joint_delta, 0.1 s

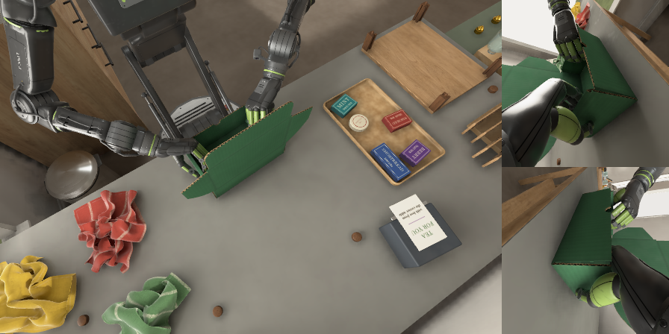R joints 5 39 -30 113 54 -37 -73, 443 -121 30, 69 8 -72, 2 99 13, 13, tips 14 32 125, 21 59 125, 4 60 125, -13 58 122, -28 61 109. L joints 22 46 -46 116 54 -42 -45, 434 104 51, 50 -8 -86, -9 98 -15, 17, tips 13 -32 122, 21 -64 124, 4 -64 124, -13 -63 121, -28 -65 109. Torso joints 410. Base. Camera 795 -122 741, -36 16 -92, 53 84 -6

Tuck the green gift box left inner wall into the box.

R497503495494510517482497t501503499i500499500m500500500r500499499l500500500 L429486520522347554525483t504482494i500511497m500504499r500500500l500501500 B500500500
